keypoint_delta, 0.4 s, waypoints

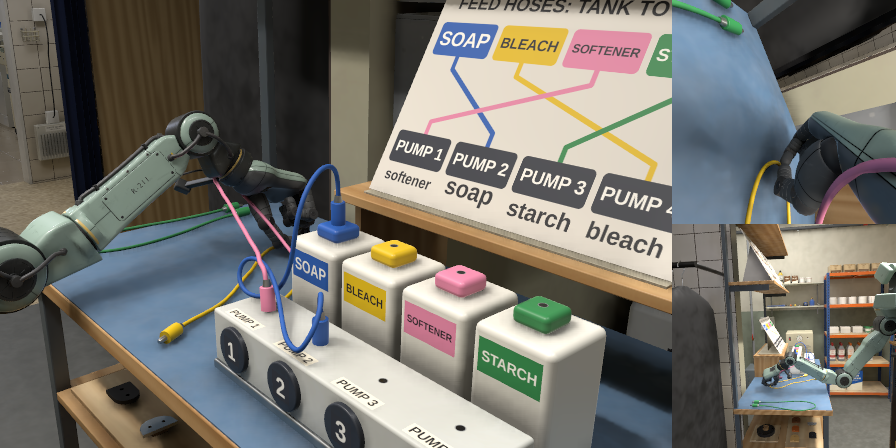R -64 430 1140, 42 87 -27, 63 -6 77, 0, tips 22 48 130, 25 63 131, 8 54 76, -14 51 68. Base. Camera 443, 0 32 95, 100 0 0

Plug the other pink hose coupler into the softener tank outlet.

R439500554517499522508500527t504524484i505479485m500500500r500499500 B500500500
